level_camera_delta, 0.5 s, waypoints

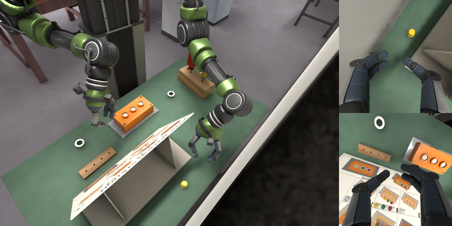R -192 573 403, 0 100 0, 29 0 96, 24, tips 0 -21 145, 12 20 147, -12 20 147. L 163 665 317, -4 91 -42, -97 6 22, 32, tips 0 25 146, 12 -24 147, -12 -24 146. Base. Camera 1604, 5 79 61, 100 -6 0

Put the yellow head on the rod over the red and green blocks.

R500500500500500500501t500500500i500500500m500501500 L452521438505496504500t500500500i500500500m500500500 B500500500
